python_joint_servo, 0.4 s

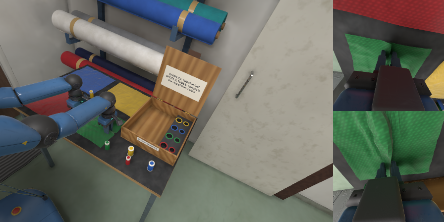R joints -20 40 40 0 -80 -86, 615 -22 13, 0 0 -100, 96 28 0, 18. L joints -5 21 73 0 -93 112, 559 169 13, 0 0 -100, 96 28 0, 18. Torso joints 715. Base. Camera 293 -526 753, 65 37 -67, 65 -73 22
right.servo_j([-0.348, 0.703, 0.696, -0.001, -1.399, -1.509])
right.gripper.move(0.018)
left.servo_j([-0.096, 0.361, 1.272, 0.000, -1.632, 1.948])
left.gripper.move(0.018)
torso.move(0.715)
base.move(0.000, 0.000, 0.000)

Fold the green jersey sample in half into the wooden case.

right.servo_j([-0.346, 0.715, 0.668, -0.001, -1.381, -1.510])
right.gripper.move(0.011)
left.servo_j([-0.095, 0.363, 1.260, 0.000, -1.622, 1.947])
left.gripper.move(0.011)
